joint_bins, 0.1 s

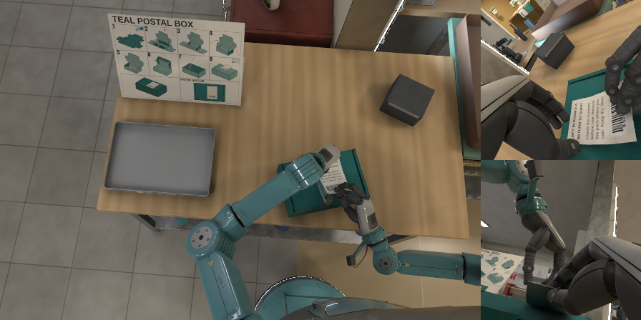R joints 32 35 -87 106 -83 -63 138, 435 -36 105, 76 54 -36, 51 -14 85, 0, tips 15 40 123, 20 50 125, 4 54 125. L joints 60 21 -62 96 47 -68 16, 507 4 117, 2 0 -100, -68 74 -1, 27, tips 15 -26 125, 21 -68 125, 4 -68 125. Torso joints 364. Base. Camera 183 267 1249, 31 -3 -95, -8 -100 0

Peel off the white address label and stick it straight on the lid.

128 128 128 128 128 128 128 0 128 128 128 128 128 128 128 128 128 126 125 126 123 125 131 128 71 128 128 128 128 128 128 128 128 128 128 128 128 128
